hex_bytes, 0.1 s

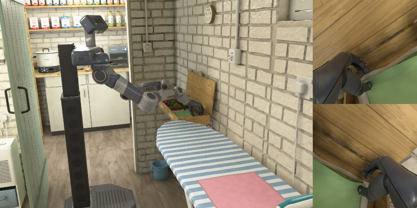R 255 614 1934, 18 97 14, 95 -21 23, 24, tips 15 27 124, 23 66 125, 6 66 125, -10 40 66, -21 39 59. L 207 615 2126, 22 97 -5, -95 20 -23, 23, tips 15 -28 125, 23 -66 125, 6 -66 126, -10 -40 66, -21 -39 59. Base. Camera 651, -1 26 96, 100 3 0

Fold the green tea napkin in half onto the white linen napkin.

7FF8327B77C48097FDC0380080080080080080080080080080080080080080080080D7D77C081D806800C25800800800800800800800800800800800800800800800800800800
